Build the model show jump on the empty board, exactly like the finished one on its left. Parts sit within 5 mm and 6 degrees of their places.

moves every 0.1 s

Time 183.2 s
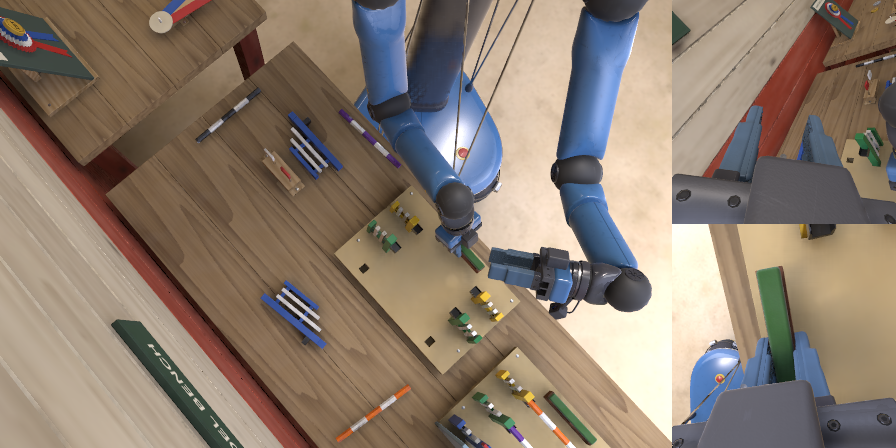C579 R576864310523594474425500434021e533844390 L571776290403512521523572565040e628816343

R502507502502498501500
hold
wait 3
L500500500
L499501500
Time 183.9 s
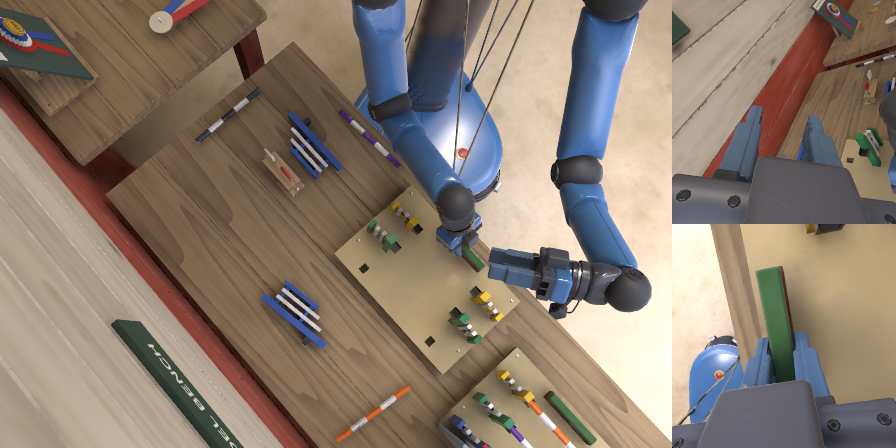C579 R577865310523594475426500433021e533844390 L571777290403512521523572565040e628816343

hold
L500500501
hold
hold
R500503501
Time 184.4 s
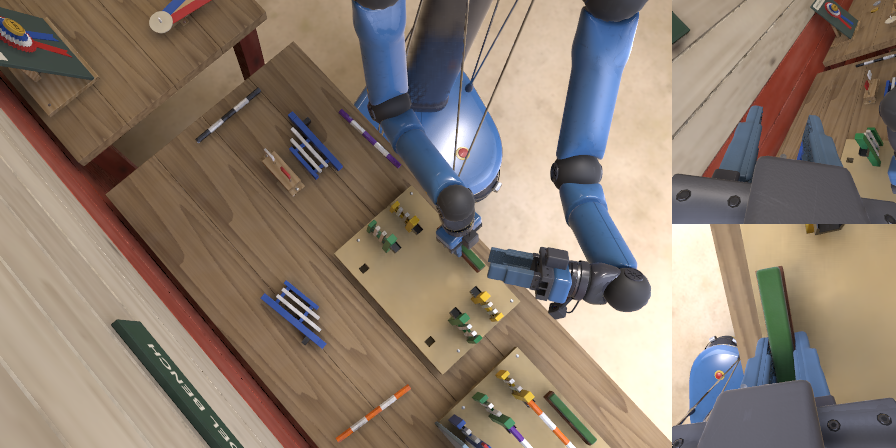C579 R577865310523594475426500433021e533844390 L571777291403512521523572565040e628816343

R500506501
R500507500
R500506500
R500506501
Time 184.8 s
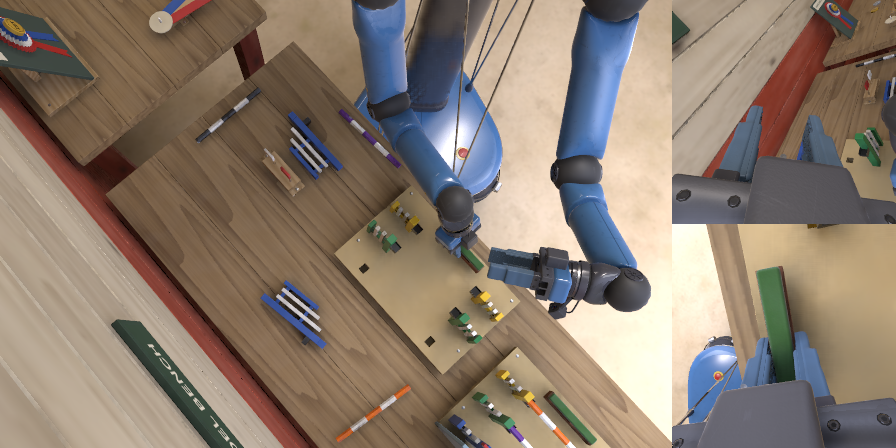C579 R577868310523594475426500433021e533844391 L571777291403512521523572565040e628816343

R500505501
hold
hold
hold
R500502500
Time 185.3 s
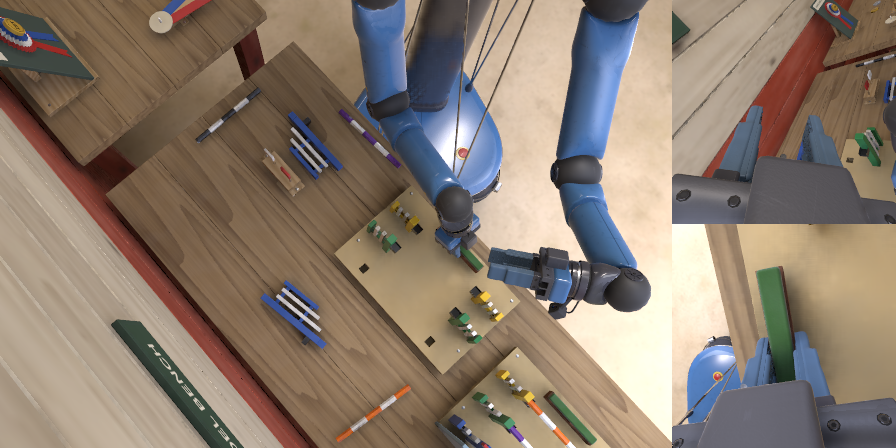C579 R577869310523594475426500433021e532845392 L571777291403512521523572565040e628816343

R500504500500500500519
R500503500
R500501500
hold
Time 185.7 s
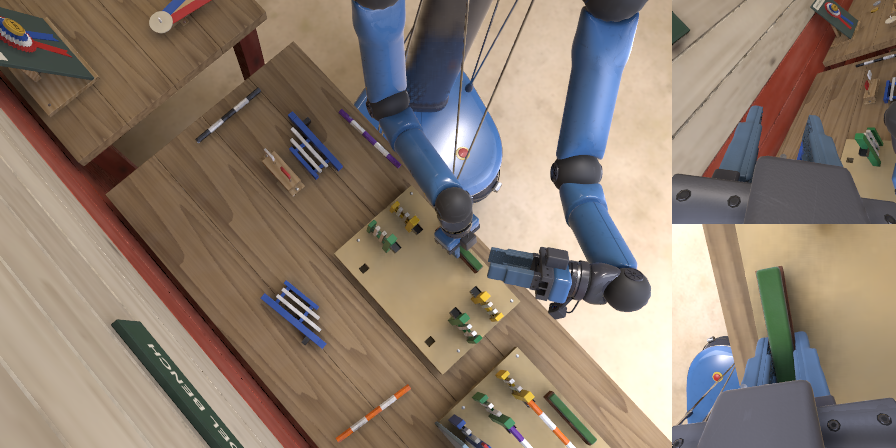C579 R577871310523594475426500433021e532845392 L571777291403512521523572565040e628816343

R500500500
hold
hold
hold
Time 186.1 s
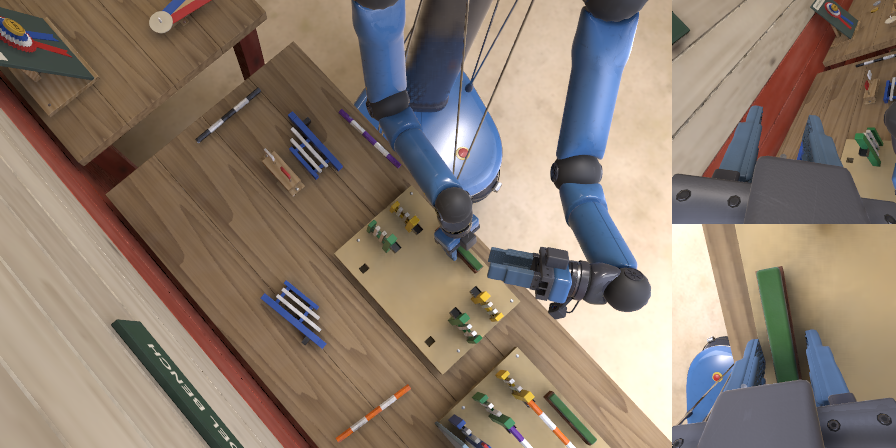C579 R577871310523594475426500433040e532845392 L571777291403512521523572565040e628816343

hold
R499496501
R499490502
R498483503
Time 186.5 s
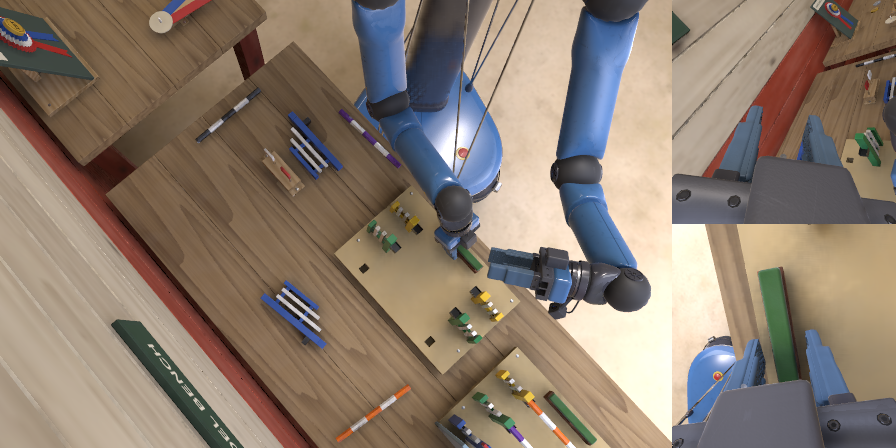C579 R576868310523594475426500433040e532845392 L571777291403512521523572565040e628816343

R495476503
R489469499497502499500
R482464492493502497500
R469464481488497496500
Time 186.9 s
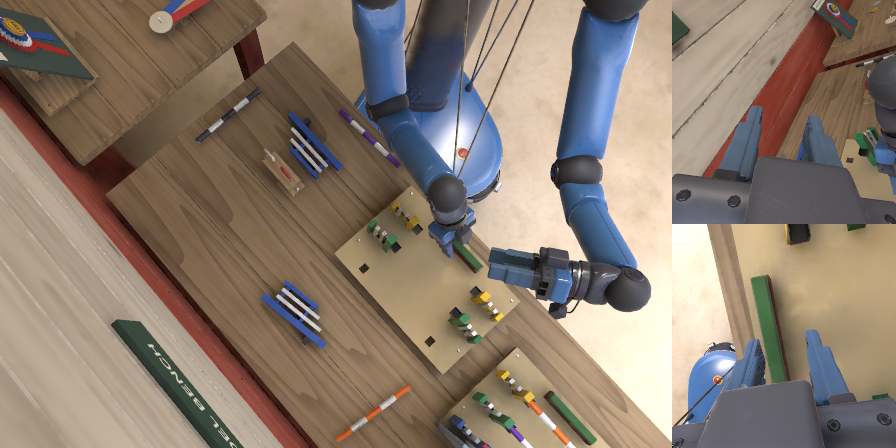C579 R570854308526591467425497434040e532844390 L571777291403512521523572565040e628816343

R459467472484491496500
R453472468482485498500
R451476467481482500500
R450480468482481502500
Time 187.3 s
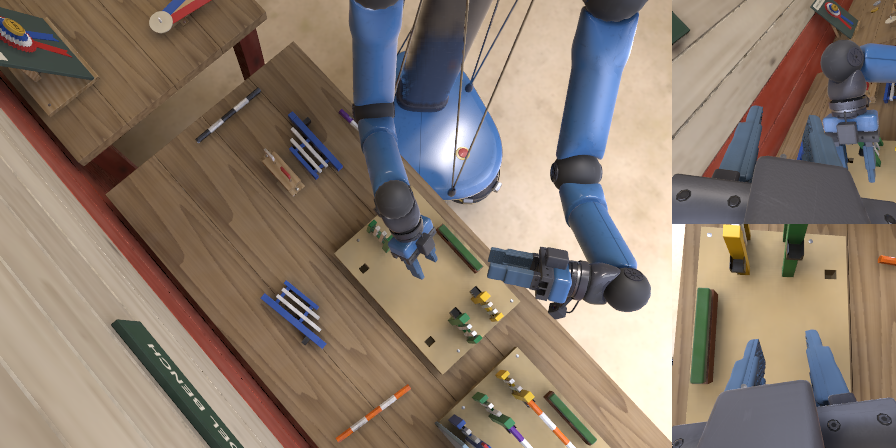C579 R549842294538579452442480421040e524844387 L571777291403512521523572565040e628816343

R450484471484481504500
R448488473486482505500
R446491474488484505500
R443495477491487504500
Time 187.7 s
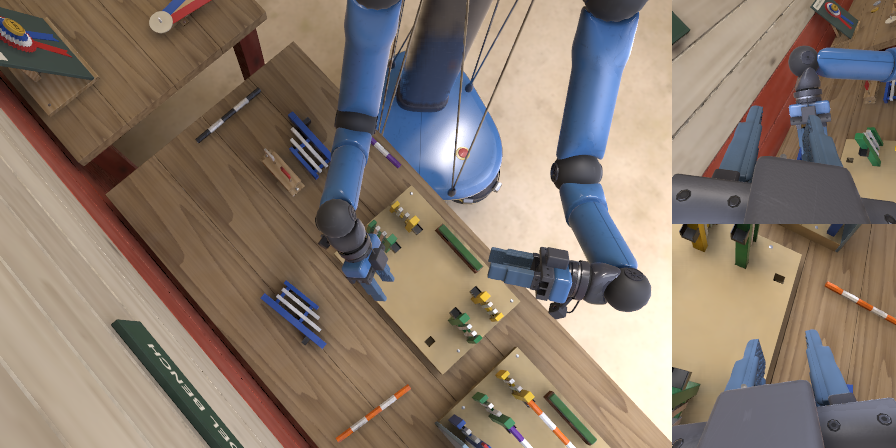C579 R526837281547572448466460415040e514840378 L571777291403512521523572565040e628816343

R440499480494491503500
R439503483499497501500
R438507487503503499500
R437511492506508497500
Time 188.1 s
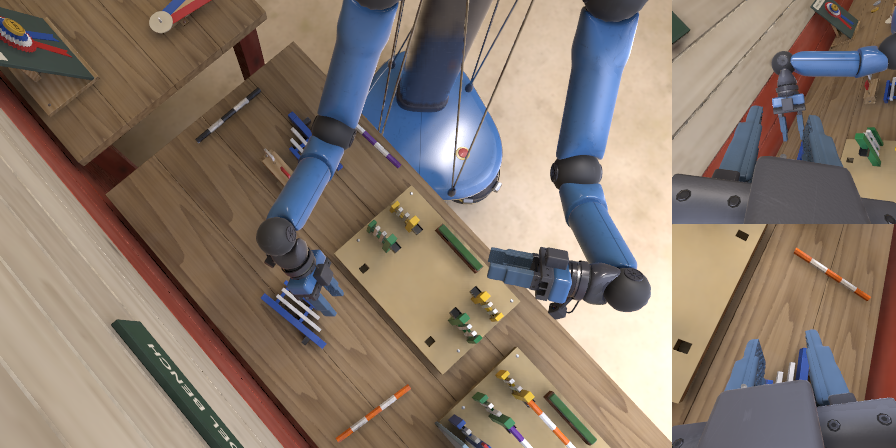C579 R499839274548572449468461414040e501833370 L571777291403512521523572565040e628816343

R437515497509511496500
R438519503510511495500
R440522509510511494500
R443526516510512494500
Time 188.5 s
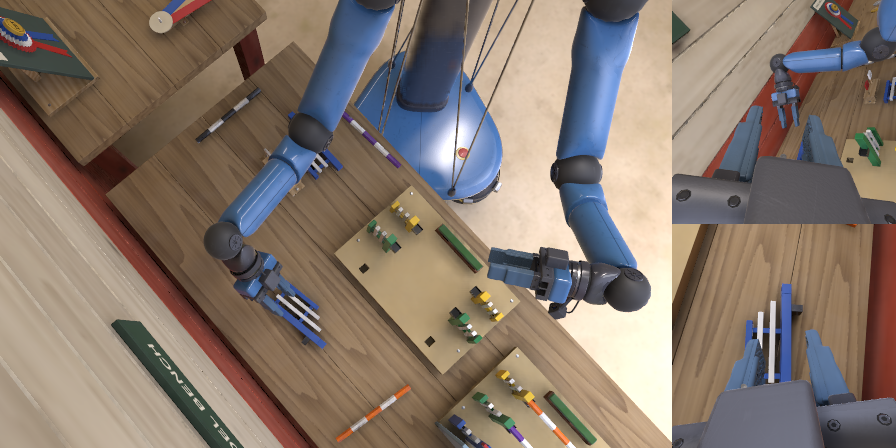C579 R472848276546575453451477416040e488827368 L571777291403512521523572565040e628816343

R448528520511511493500
R458529522511510493500
R469528521509508493500
R484523514507504494500
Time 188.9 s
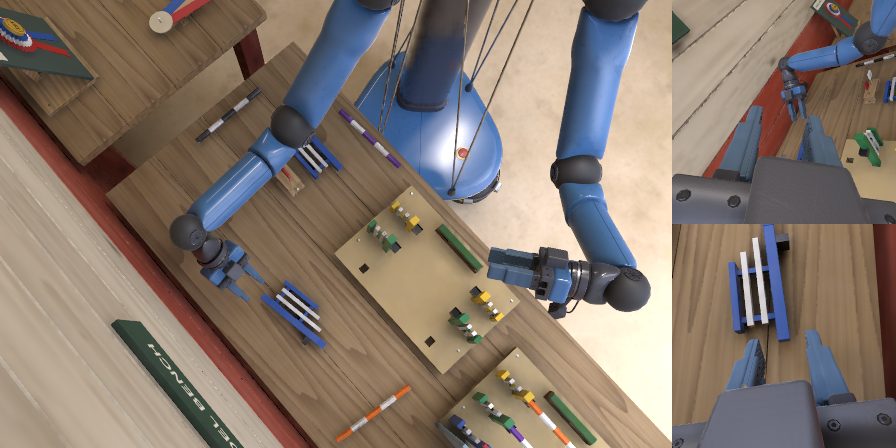C579 R455861285549576458438496421040e479823370 L571777291403512521523572565040e628816343

R496515506505501496500
R500507501
hold
hold
hold
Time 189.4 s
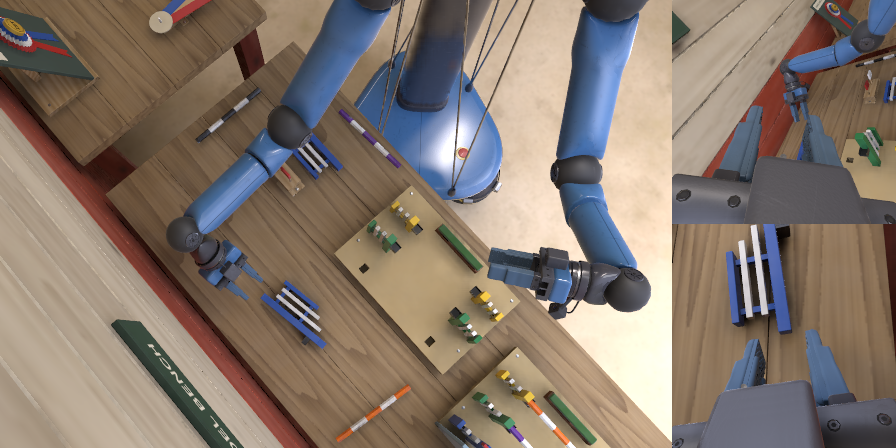C579 R454864285551576460438500421040e477822369 L571777291403512521523572565040e628816343

hold
hold
R506507496
R511515491
R514519489
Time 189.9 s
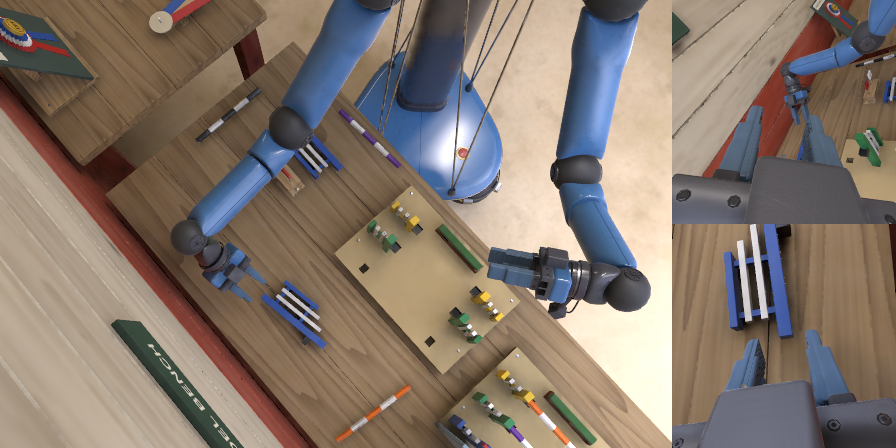C579 R457867284551576460438500421040e479822368 L571777291403512521523572565040e628816343

R514520489
R513518490
R510514492500500500460
R505508496
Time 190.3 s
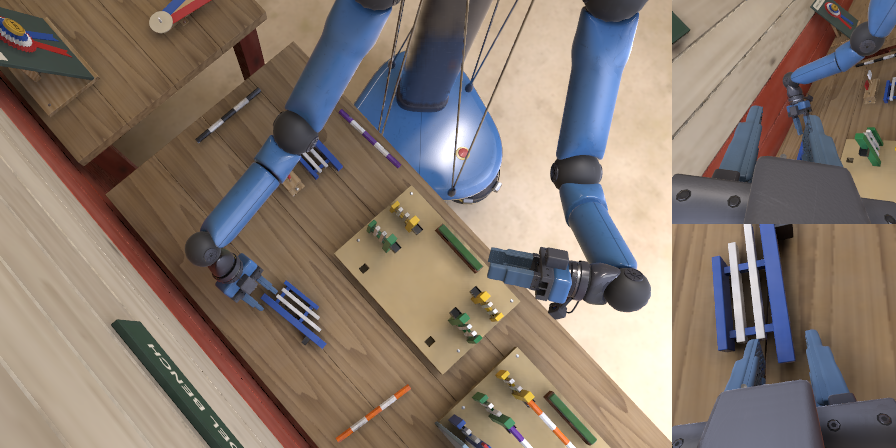C579 R462875279551576460438500421040e481821366 L571777291403512521523572565040e628816343

R503503498
hold
R500500500
hold
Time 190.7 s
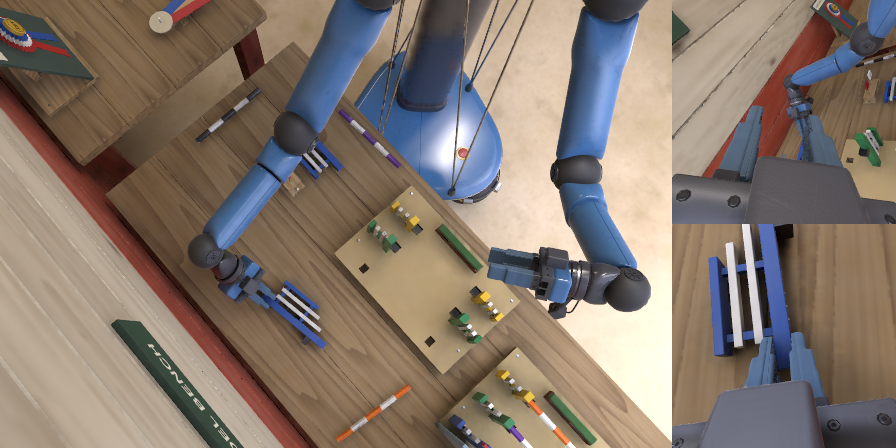C579 R463876279551576460438500421015e481821365 L571777291403512521523572565040e628816343

hold
R500500500
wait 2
R500496500 L487501503499499500500
R500491500 L474503505499497500500
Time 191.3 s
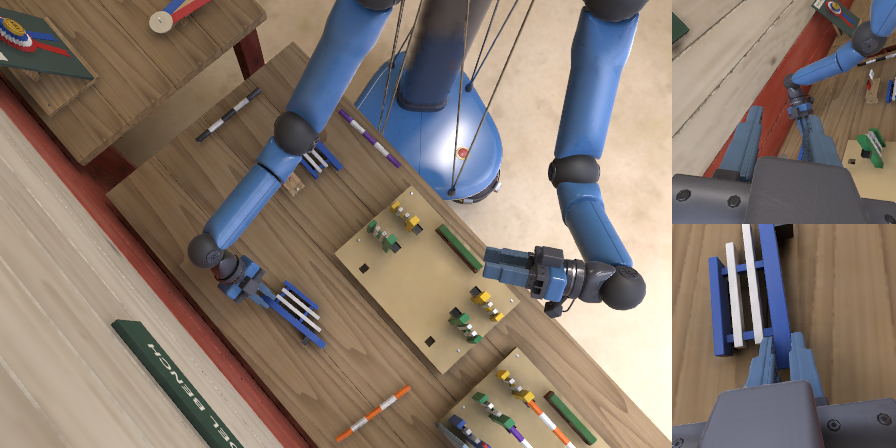C579 R463875279551577460438500421015e481821365 L567777291403512520523573565040e627817343

R501482501 L471503507500499500500
R504471501498499499500 L476502507501502500500
R514458502492495498500 L487501505
R525449503485491496500 L497500502500501500500
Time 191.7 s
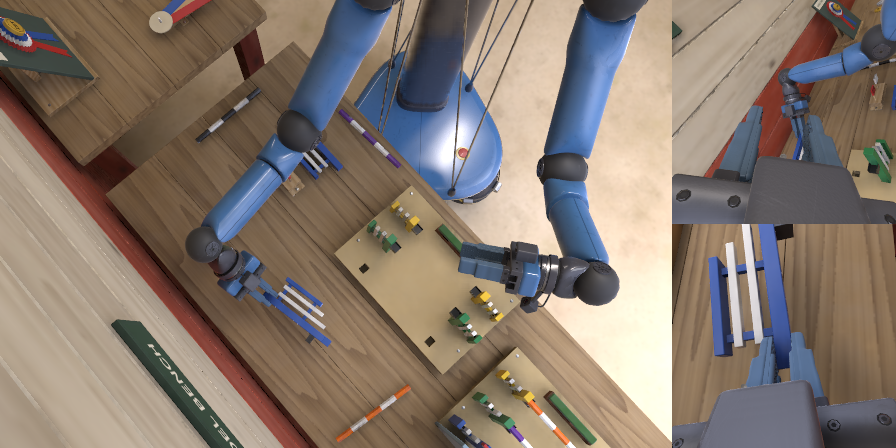C579 R467860279554572457442494419015e483824368 L558778293403512521523572565040e622818345

R533446504480489494500
R536445505477487493500
R537446506476486493500
R538447506476485493500 L500500500
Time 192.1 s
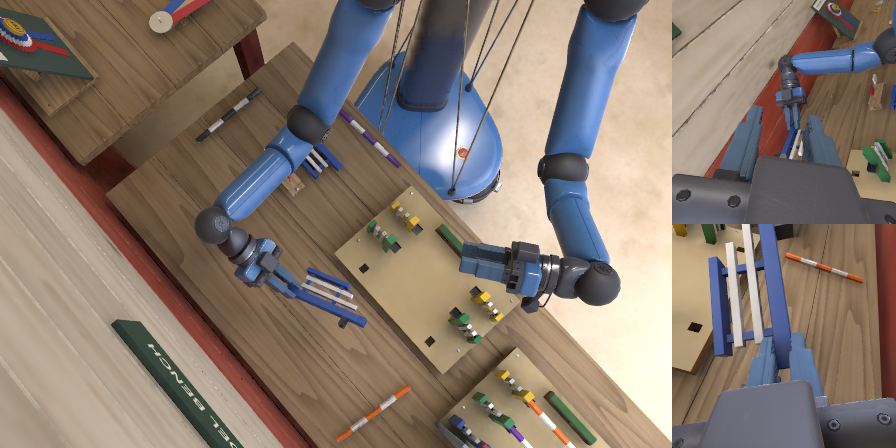C579 R483837282569550448457471415015e487830373 L559778293403512522524572565040e622818345

R538447506475485493500
R538447507475485493500
R539447508475485493500
R538448508475486493500
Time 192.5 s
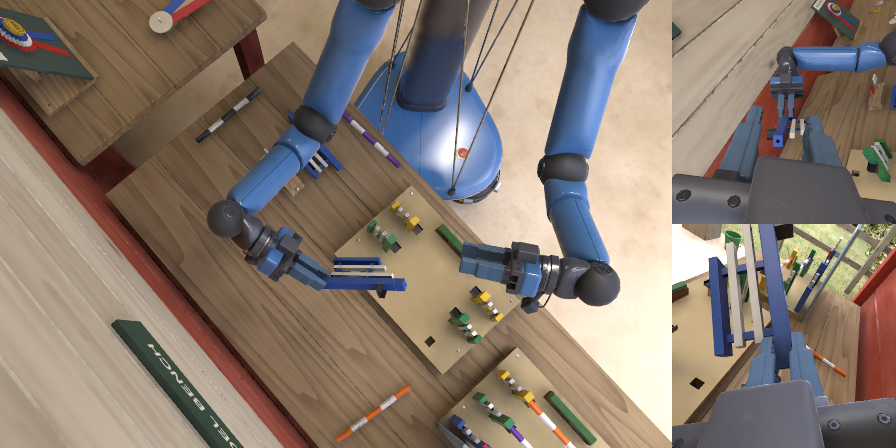C579 R499814285584524451471444423015e491832374 L559778293403512522524572565040e622818345

R533454508478488493500
R527462508482490494500
R519473505488493496500
R511483503493495498500
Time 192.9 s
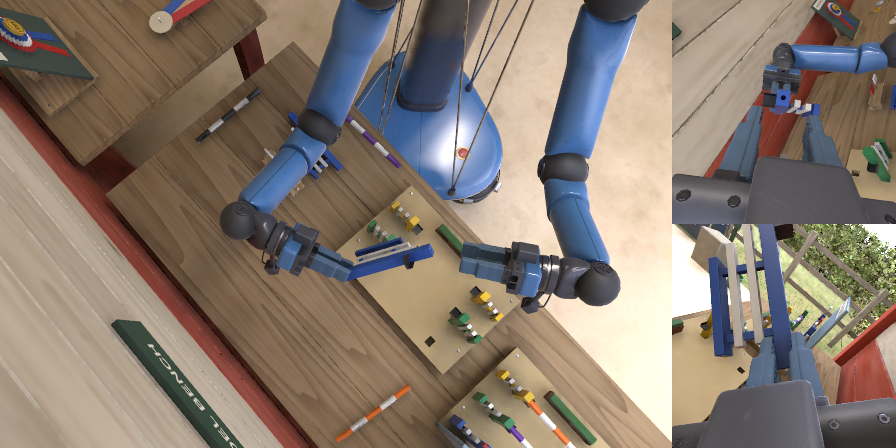C579 R510799288591507460476429434015e493832373 L559778293403512522524572565040e622818345

R505492502
hold
R500500500499500499500
hold
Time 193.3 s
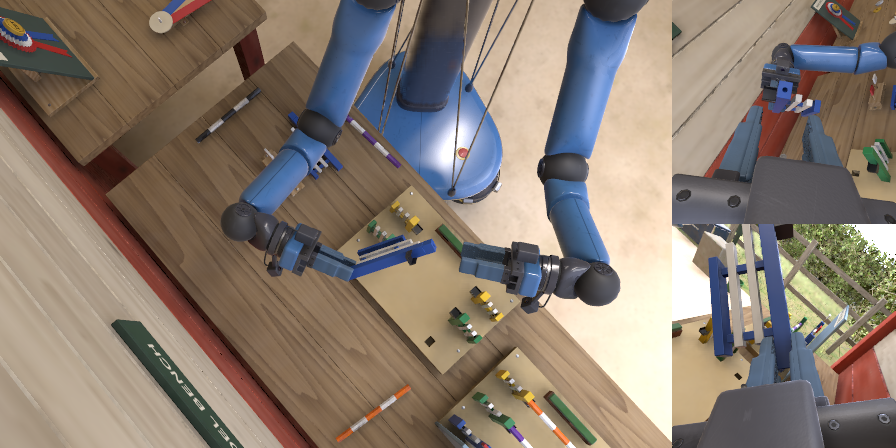C579 R511798288592505461476427435015e493832372 L559778293403512522524572565040e622818345

R500499500500500500500
L498500501
L490501503
R500500501 L481502504
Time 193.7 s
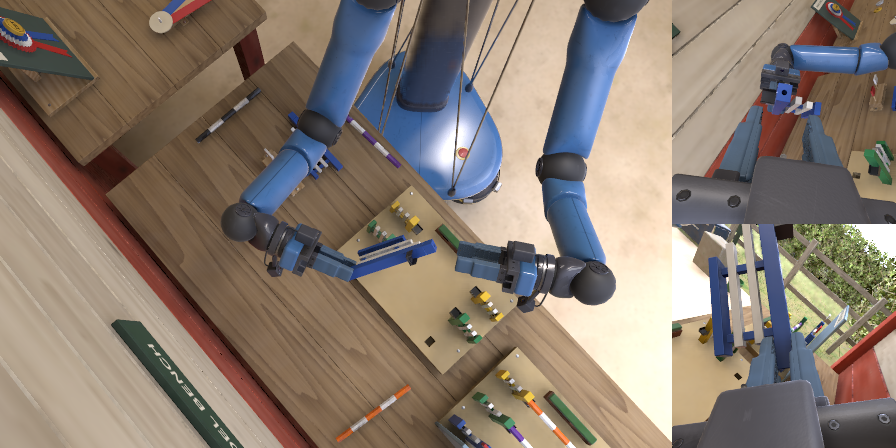C579 R511798288592506461477428435015e493832372 L556779294403512522524572565040e621819345

L475502505
L473502506
L477503506
L482502505500500501460
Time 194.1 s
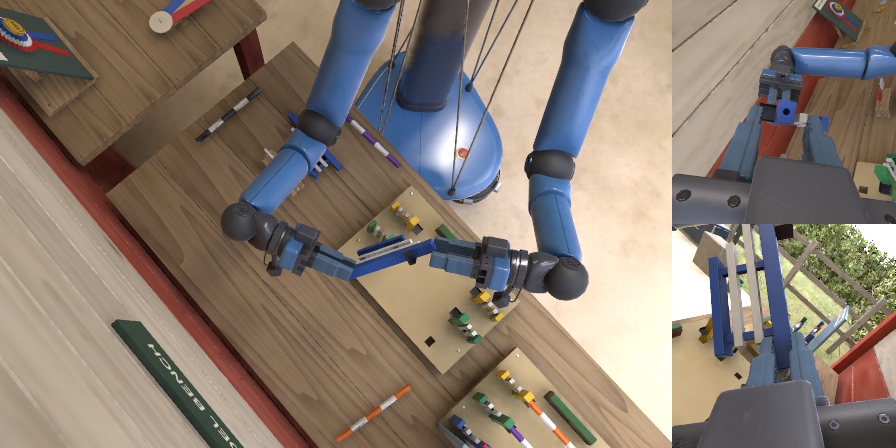C579 R510798288592505461477428435015e493832372 L545780296403512522524572565040e615819347

L489501503
L495501502
L499500501
hold
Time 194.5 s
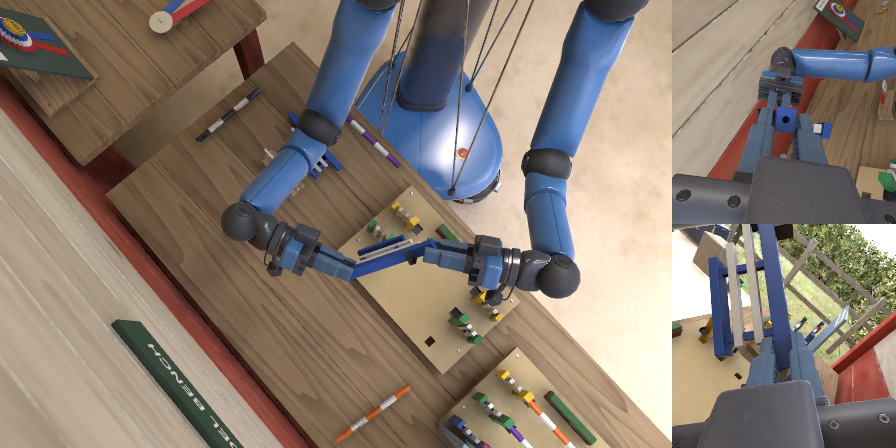C579 R511798288592506461477428435015e493832372 L543780297403511522523573565016e614820348

hold
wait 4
R500500500500500500525
hold
hold
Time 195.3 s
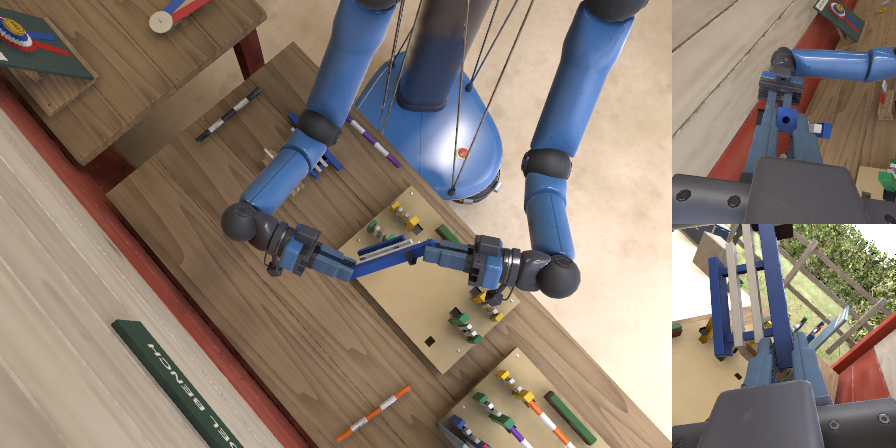C579 R511798288592505461477428435026e493832372 L543780297403512522523572565015e614820347

hold
hold
hold
R500499501
R497499502
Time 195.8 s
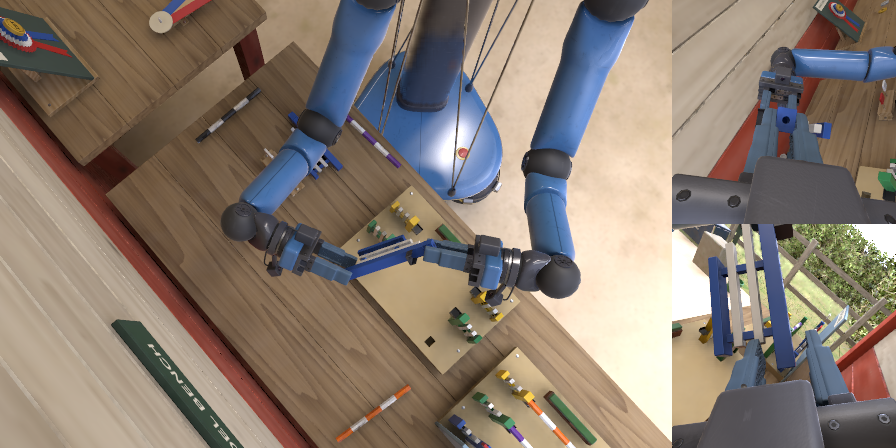C579 R510798288592506461477428435040e493832372 L543780297403512522523572565015e614820347

R492499504
R485499507
R479500511
R475506518501502500500
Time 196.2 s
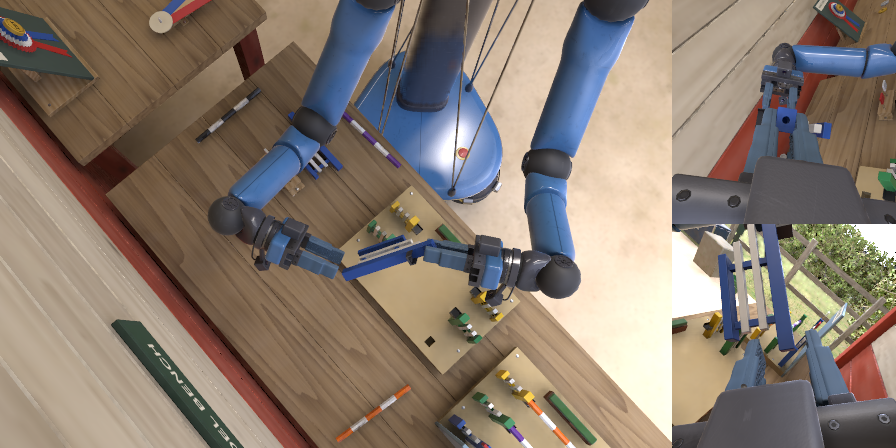C579 R503799292592506460476428435040e490831373 L543780296403512522523572565015e614820347

R476516525502505501494 L499500501500499499500
R489530527505509509500 L497504501502497496500
R503540526508512518500 L494509501505494492500
R508540522509515524500 L489517501511488486500
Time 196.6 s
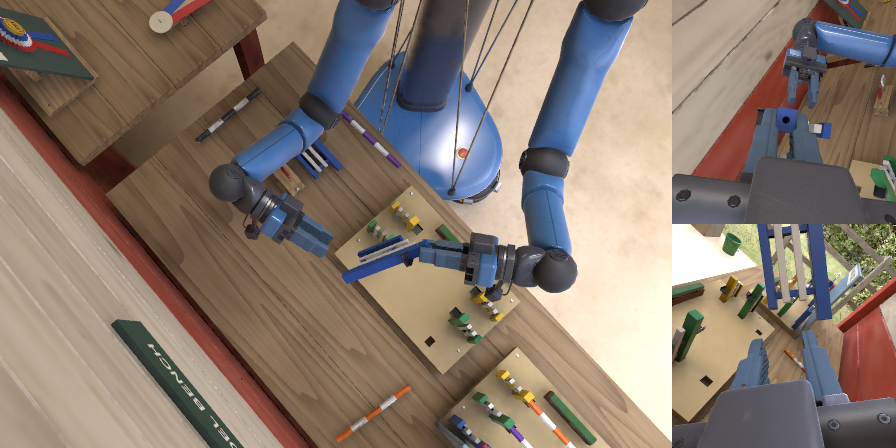C579 R499813303581526448479429433034e493839385 L540783297403520516525566571015e613821348

R507537519510516526500 L485523501515482481500
R506534518510517526500 L482527501518477480500
R504532518510518526500 L480530501520474481500
R503531519510518525500 L481530501520471484500
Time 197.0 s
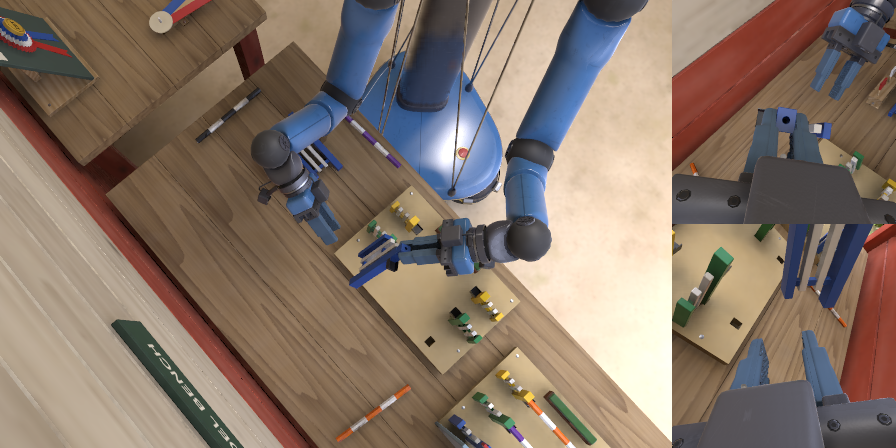C579 R502828311548560436488433427034e505845396 L532796297412546492510536593015e606824354

R503530521511518524500 L482530501520469486500
R503529523512517523500 L483530502520467488500
R503527525512516523500 L484532502520466489500
R503526527512515523500 L484534502518465490500
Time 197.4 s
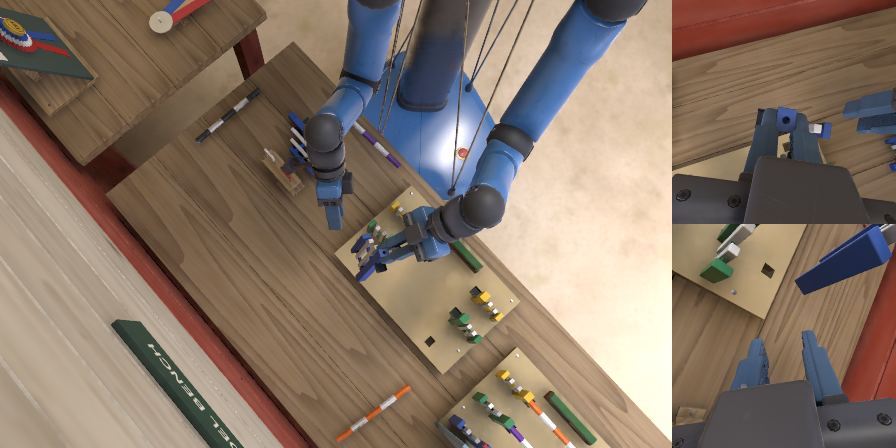C579 R503840322507581442491442419034e517849408 L525810297432567469466509594015e597827362

R502525528512513524500 L485536502516466490500
R502523529511510525500 L488536502513472491500
R503521530511507527500 L492534502510480492500
R503518531510504530500 L496524502506489495500
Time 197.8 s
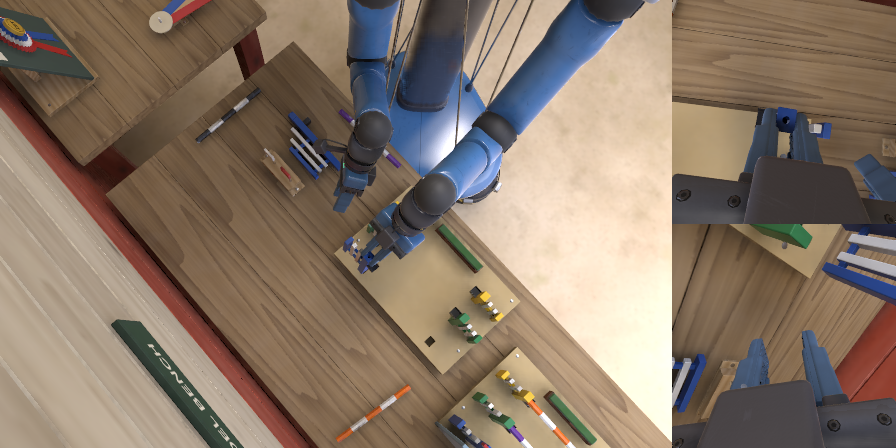C579 R504850335466584456500454411034e520849422 L520825298455580461434500575015e589827368

R503515531509501532500 L499513501503496497500
R503511531507496533500 L501505501
R503507529506492532500 L501501500
R504505526504489529500
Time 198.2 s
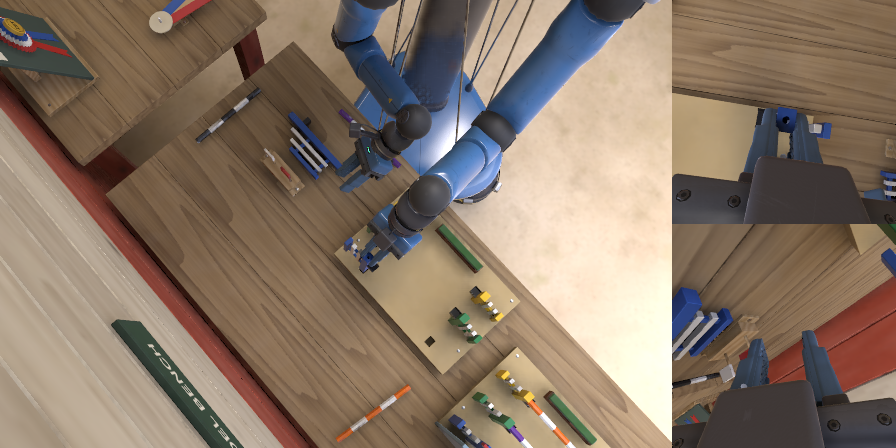C579 R506855348433562459527469409034e511847436 L520828298457582461433500574015e588827369

R504503522503488524500
R504502516502490515500
R503501511502493507500
R501500506501496502500
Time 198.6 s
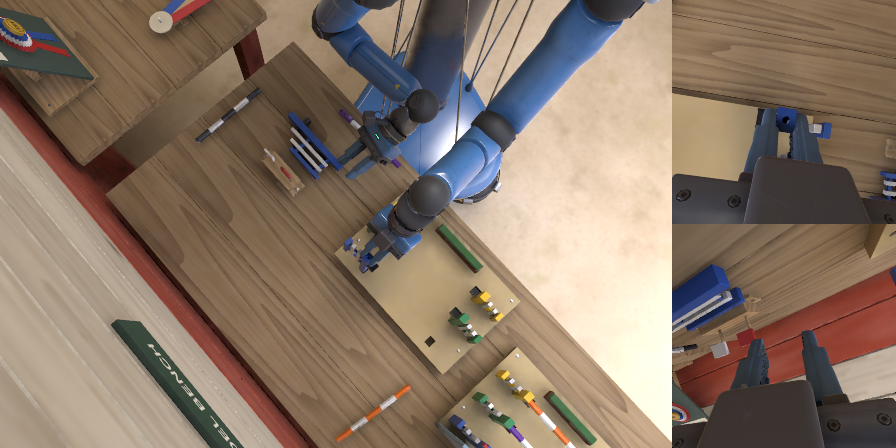C579 R507855354428549451545478413034e500843443 L520828298457582461433500574015e588827369

hold
hold
hold
L500503500
L500506500
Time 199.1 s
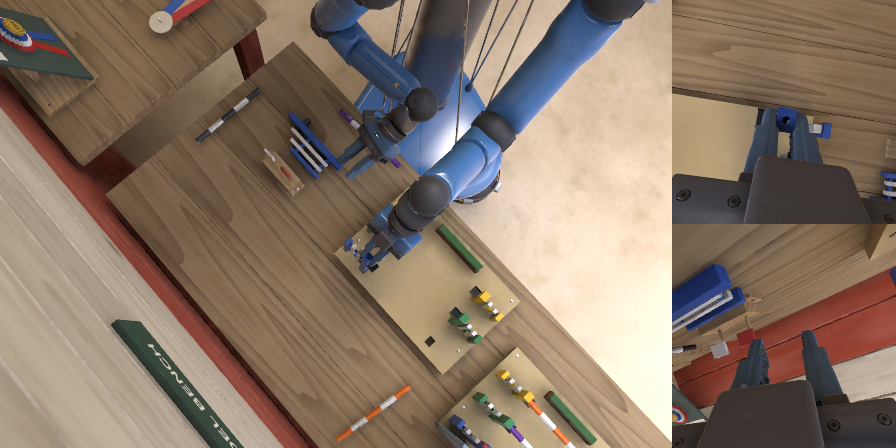C579 R507855354429549450545478413034e499843443 L520828298457582461433500574015e588827369

R501500500 L500507500
L501506500
R500500500 L501505500
L500503500
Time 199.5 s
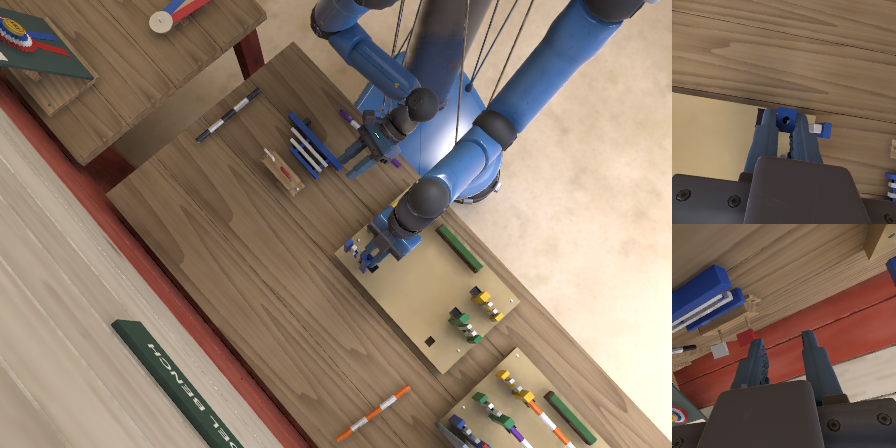C579 R507855354429549450545478413034e499843443 L520831298457582461433500574015e589828370

hold
L500500501
hold
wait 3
L500503500
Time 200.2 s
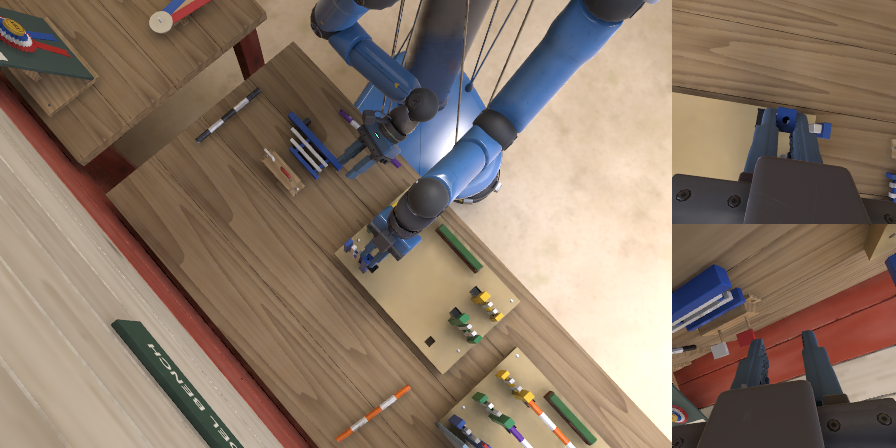C579 R507855354429549450545478413034e499843443 L520832298457582461433500574015e590829370

L500506500
L500507500
L500506500500500500519
L500504500
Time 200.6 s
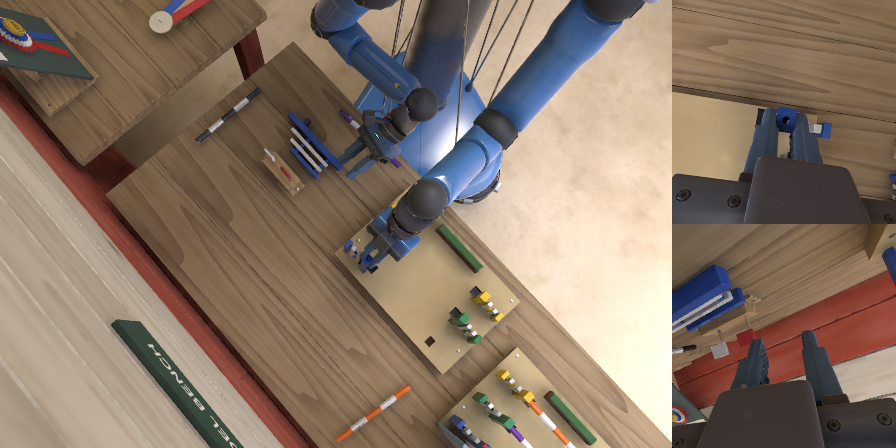C579 R507855354429549450545478413034e499843443 L520834298457582461433500574015e590830371

L500502501
L500501501
hold
hold
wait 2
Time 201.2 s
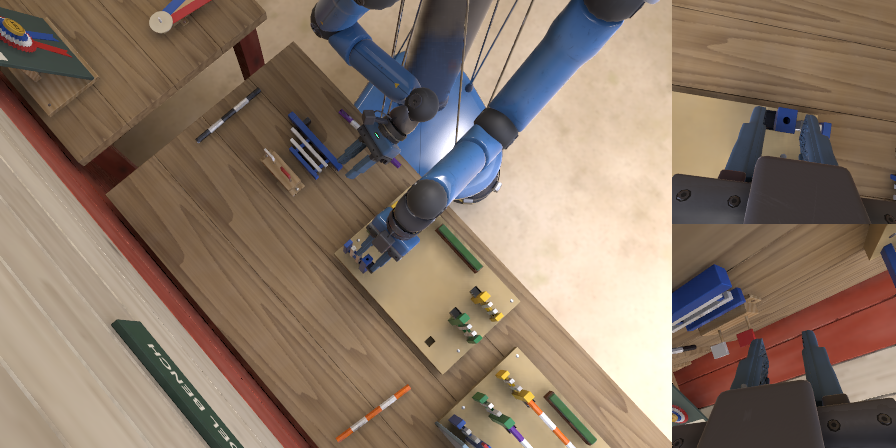C579 R507855354429549450545478413034e499843443 L520835298457582461433500574034e591830371

R500498500 L500498500
R500493500e500494500 L500493500e500494499
R500487500e500486500 L500486500e500486500
R500481500e500480500 L501480500e500480500
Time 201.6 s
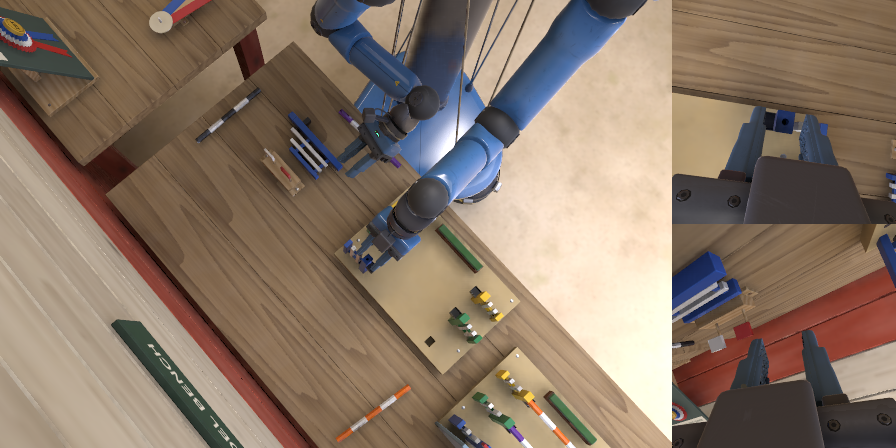C579 R507851354429549450545478413034e499840443 L520831298457582461433500574034e590827371

R500476501e500479499 L501476500e500478499
R500474501e500480499 L500475500e499478498
R500477500e500481499 L500478500e499479499
R500480499e500481499 L500480501e500480500
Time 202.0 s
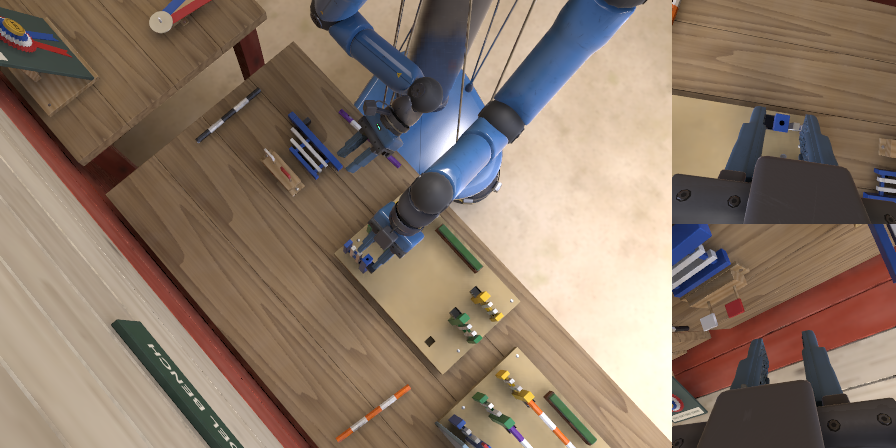C579 R507841354429549450545478413034e499831443 L520820298457582461433500574034e590817371

R500480500e500480499 L500480500e500480500
R500480500e500480500 L500480500e500480500
R500480500e500480500 L500480500e500480500
R500481500e500480500 L500481501e500480500
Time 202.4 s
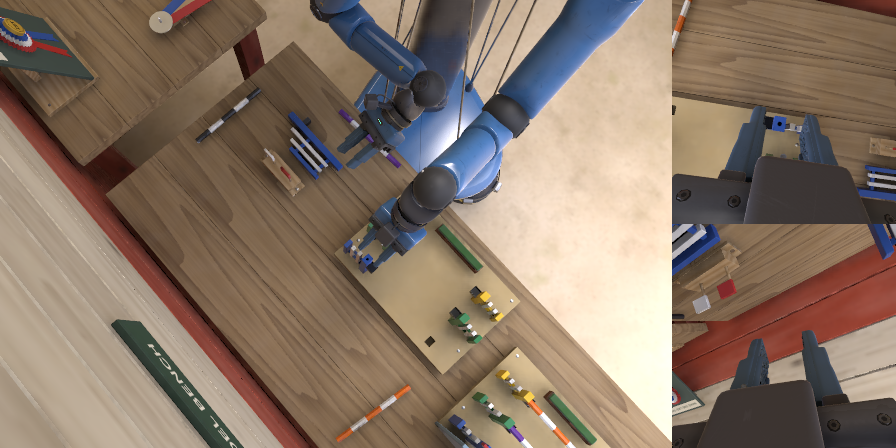C579 R507832354429549450545478413034e499822443 L520811298457582461433500574034e590808371

R500481501e499480500 L500481500e500480500
R500480501e499480500 L500480500e500480500
R500480500e500480499 L500479500e500480500
R501482500e500480500 L500481500e501480501
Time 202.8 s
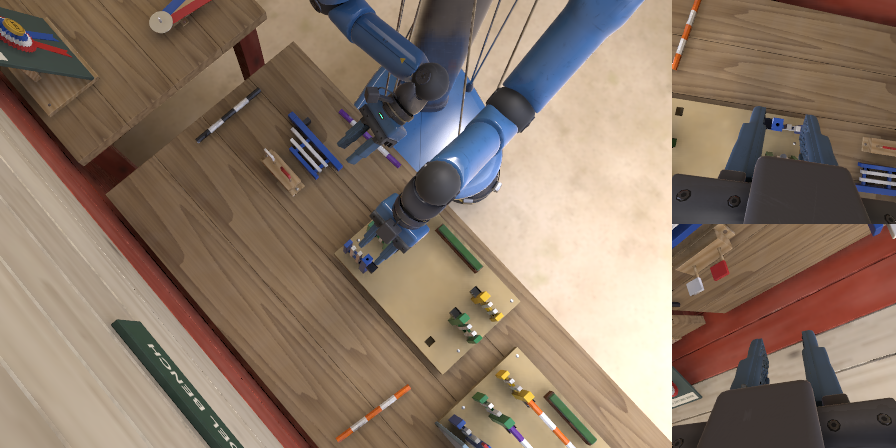C579 R507823354429549450545478413034e499813443 L520803298457582461433500574034e590800371

R501486500e499479501 L500487500e502482502
R500493500e499487501 L501494500
hold
hold
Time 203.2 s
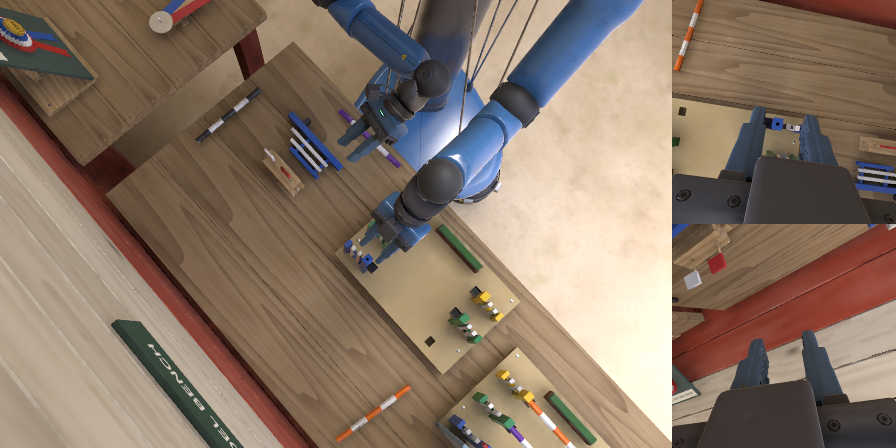C579 R507821354429549450545478413034e499808443 L520800298457582461433500574034e591795371

L499498500
hold
hold
B500501497
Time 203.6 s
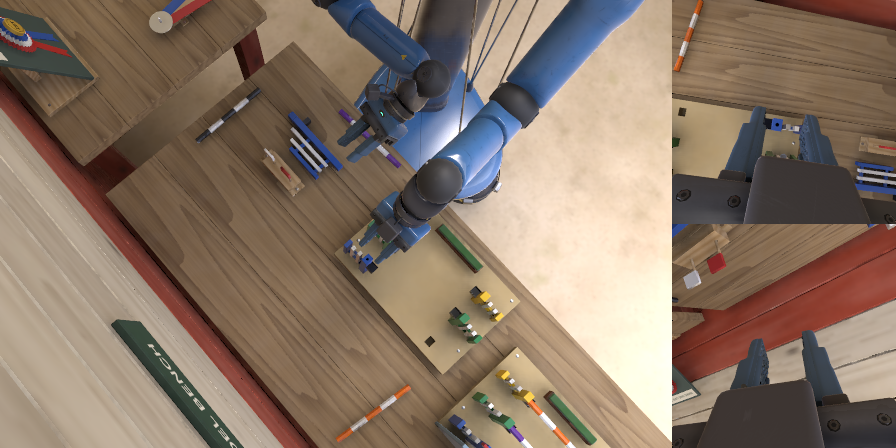C579 R507821354429549450545478413034e499808443 L520800298457582461433500574034e591795371

B501505490
B503510481
B505514471
B506518463
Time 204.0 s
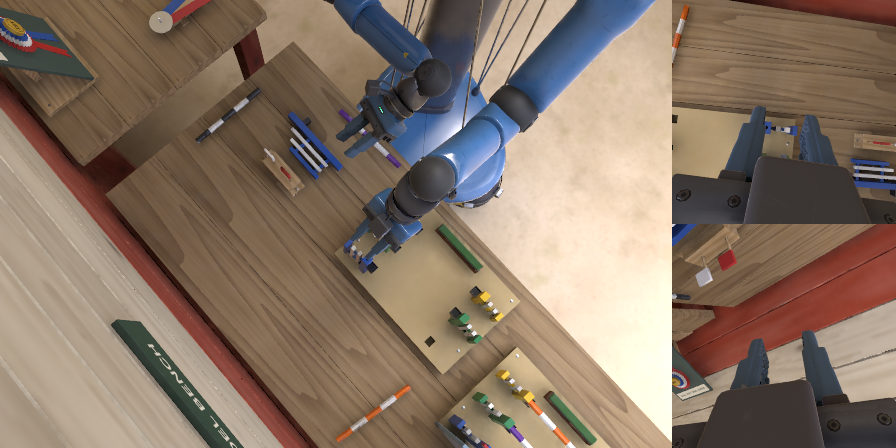C579 R506821358425549455539478411034e503808446 L515800301455582464439500579034e591795369

L502500499 B507522455
B508526447
B510529440
B511531435
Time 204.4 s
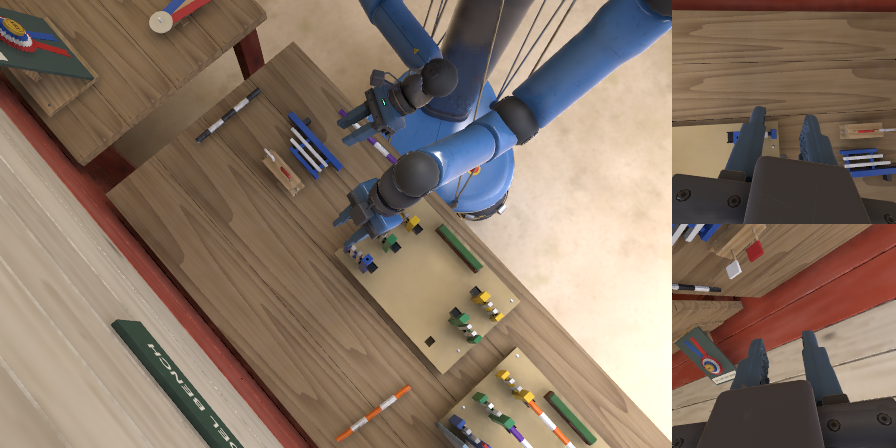C579 R506821366419549469523478405034e516808453 L505800308449582472453500588034e591795363

B512533430
B512535426
B513537423
B514538421
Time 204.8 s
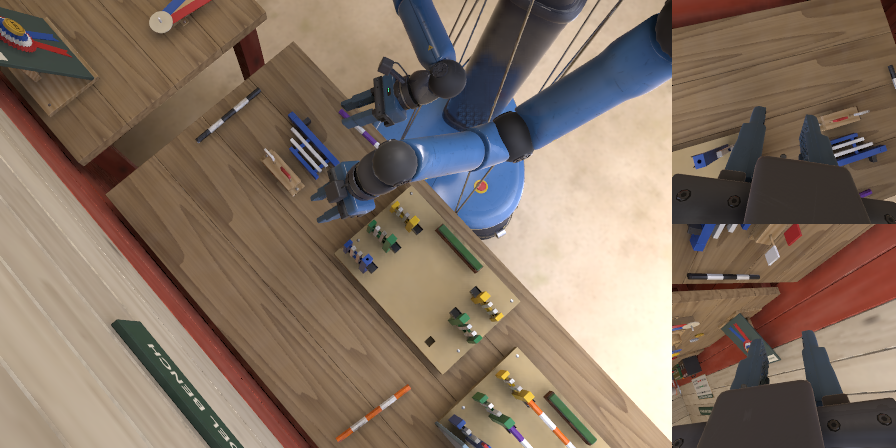C579 R507821376414549488501478403034e537808459 L493800321444582485474500597034e589795355

B514538420
B514538420
B513537422
B513536424
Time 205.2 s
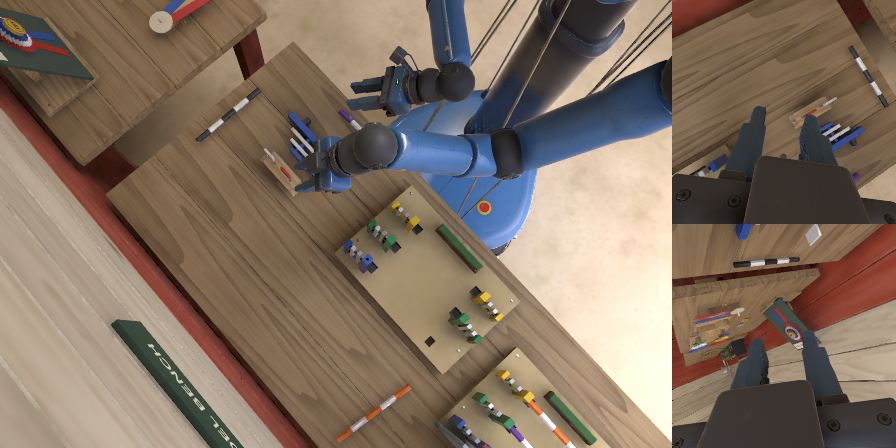C579 R511821387413549509477478405034e560808460 L484800336442582499498500600034e585795346

B512534427
B512532431
B510530437
B509527444
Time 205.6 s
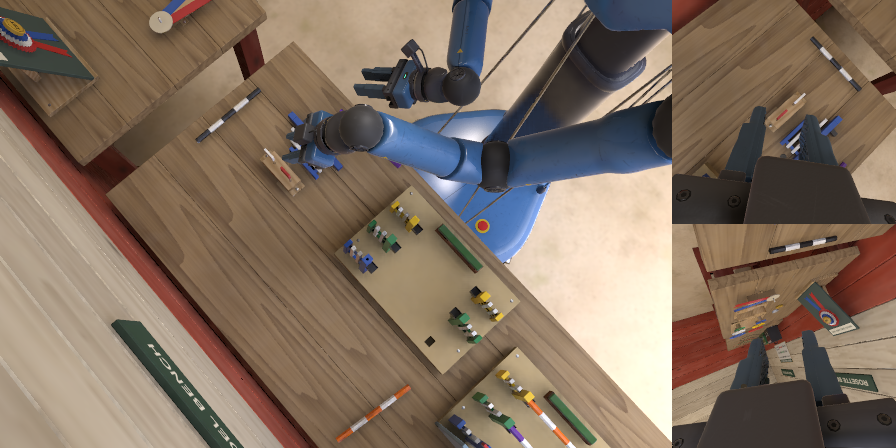C579 R516821395417549527458478412034e579808456 L479800351443582511519500598034e580795340

B508524451
B507520459
B505516466
B503512475
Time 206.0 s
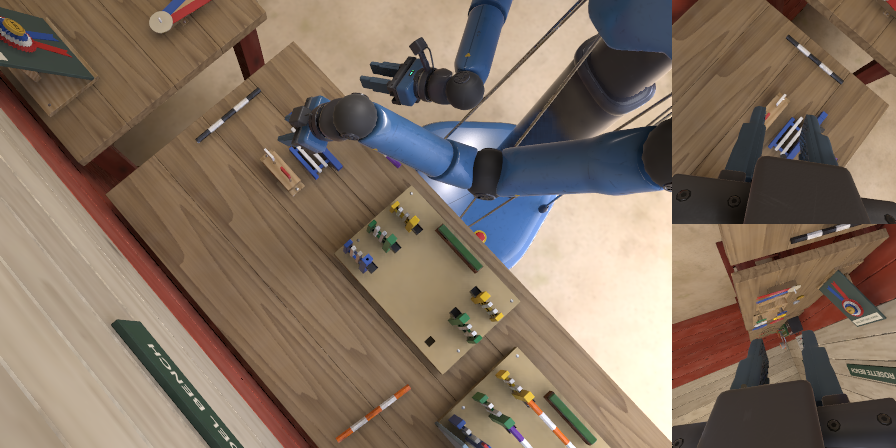C579 R519821399421549537448478417034e591808452 L477800360445582517530500595034e576795336

B502507484
hold
hold
hold
